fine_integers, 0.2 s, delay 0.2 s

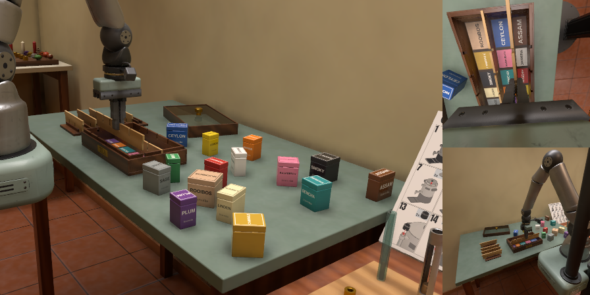R 368 155 89, 0 0 -100, -100 -4 0, 4. Base. Camera -101 -936 411, 56 77 -31, 81 -58 4
36785,15519,8900,22610,-21784,-32,389,0,0,0

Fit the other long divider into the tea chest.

36808,15432,8423,22780,-21928,-281,0,0,-12,2
